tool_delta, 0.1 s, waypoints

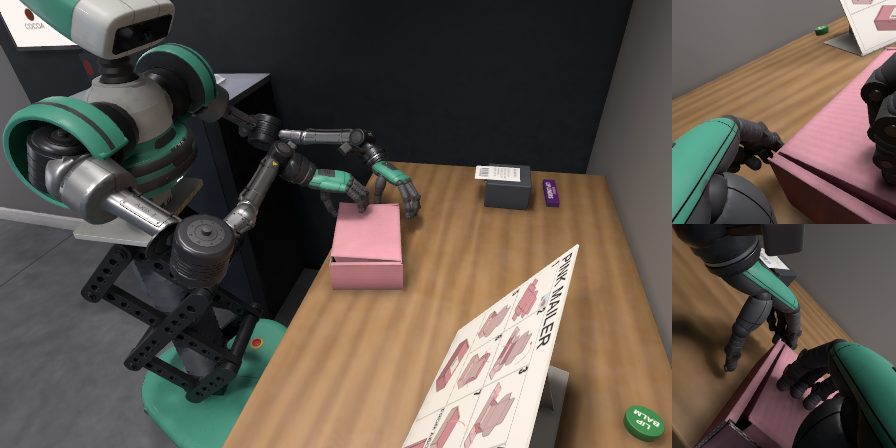R -22 560 882, 25 97 1, 97 -25 6, 54, tips 15 12 124, 21 80 125, 4 83 125, -12 77 121, -27 79 110. L 93 606 913, -5 90 -43, -78 23 58, 83, tips 15 2 124, 21 -96 125, 4 -95 125, -12 -96 122, -28 -97 106. Base. Camera 649, -5 57 82, 100 9 0

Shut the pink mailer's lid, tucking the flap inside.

R499497514505499500496t500501500i500499500m500497500r500497500l500497500 L499499501500500500499t500500500i499500500m500500500r500500500l500500500 B499499500
